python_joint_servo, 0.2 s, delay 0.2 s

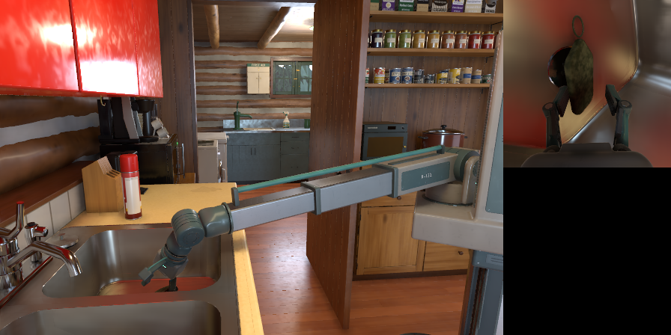R joints -52 85 257 227 -24 -66 144, 740 751 800, 50 4 -87, 86 7 50, 62. Torso joints 591. Base. Camera 133 1309 1300, 47 -86 -20, -88 -48 0
arm.servo_j([-0.911, 1.482, 0.257, 0.227, -0.418, -1.146, 2.513])
arm.gripper.move(0.062)
torso.move(0.591)
base.move(0.000, 0.000, 0.000)

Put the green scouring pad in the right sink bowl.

arm.servo_j([-0.936, 1.570, 0.244, 0.215, -0.411, -1.236, 2.499])
arm.gripper.move(0.084)
